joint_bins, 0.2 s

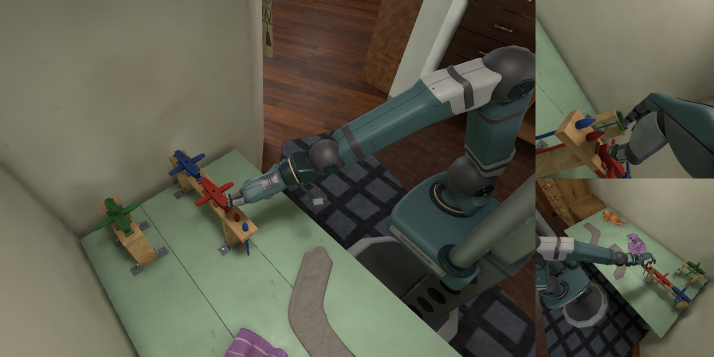R joints -64 14 109 -9 -30, 344 566 241, 50 33 -80, 1 92 38, 23, tips 15 20 124, 15 73 126, 6 43 74. Torso joints 492. Base. Camera -32 755 854, 50 -37 -78, -59 -81 0

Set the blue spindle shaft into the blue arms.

121 128 130 128 83 62 128 128 128 128 128 128 128 128 128 128 128 128 128
